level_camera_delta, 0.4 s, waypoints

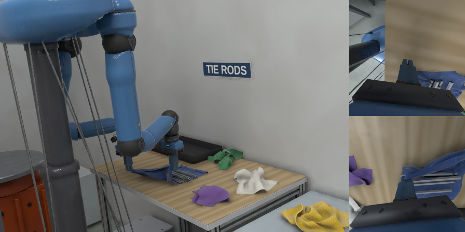R -57 607 1699, 0 100 0, -72 0 70, 1. L -277 638 1835, 0 100 0, 80 0 60, 2. Base. Camera 1544, -2 22 98, 100 9 0

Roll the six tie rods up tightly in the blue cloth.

R480512466499487500499 L498515498500500500501 B500500500
